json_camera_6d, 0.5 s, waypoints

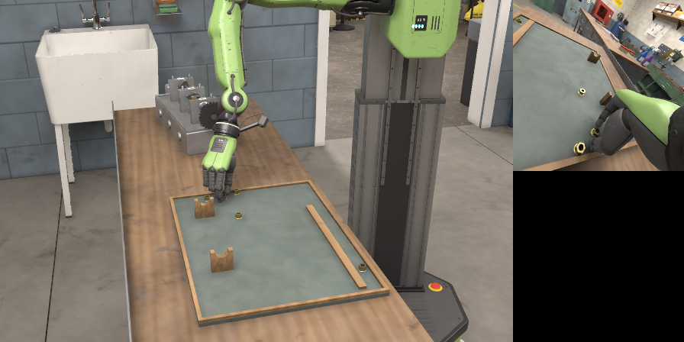R -80 55 1467, 1 90 43, -37 40 -84, 13, tips 15 28 124, 15 66 125, 7 44 75, -10 40 66. Base. Camera 1562, -1 -90 -43
{"arm": {"position": [-0.080, 0.055, 1.467], "rotation": [0.930, 0.146, -0.337, -0.367, 0.401, -0.839], "gripper": 0.013, "thumb": [0.015, 0.028, 0.124], "index": [0.015, 0.066, 0.125], "middle": [0.007, 0.044, 0.075], "ring": [-0.010, 0.040, 0.066]}, "base": [0.000, 0.000, 0.000]}

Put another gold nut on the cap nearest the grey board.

{"arm": {"position": [-0.080, 0.055, 1.467], "rotation": [0.930, 0.147, -0.337, -0.367, 0.400, -0.840], "gripper": 0.000, "thumb": [0.015, 0.036, 0.124], "index": [0.016, 0.058, 0.126], "middle": [0.007, 0.044, 0.075], "ring": [-0.010, 0.040, 0.066]}, "base": [0.000, 0.000, 0.000]}
